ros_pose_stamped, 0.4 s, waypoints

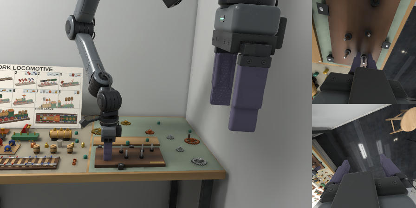R 303 -437 414, 0 0 -100, 0 -100 0, 94. L 70 176 27, 0 0 -100, 14 -99 0, 21. Base. Camera 192 -791 514, 4 96 -28, 100 -2 7
right_pose: {position: {x: 0.3026, y: -0.4374, z: 0.4145}, orientation: {x: 1.000, y: 0.000, z: 0.000, w: 0.000}}
right_gripper: {position: 0.0940}
left_pose: {position: {x: 0.0700, y: 0.1755, z: 0.0275}, orientation: {x: -0.998, y: -0.071, z: 0.001, w: 0.000}}
left_gripper: {position: 0.0211}
base: {forward: 0.0000, left: 0.0000, turn_left: 0.000}

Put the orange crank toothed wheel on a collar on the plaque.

right_pose: {position: {x: 0.3027, y: -0.4373, z: 0.4145}, orientation: {x: 1.000, y: 0.000, z: 0.000, w: 0.000}}
left_pose: {position: {x: 0.0701, y: 0.1755, z: 0.0341}, orientation: {x: -0.998, y: -0.070, z: 0.000, w: 0.000}}
left_gripper: {position: 0.0244}
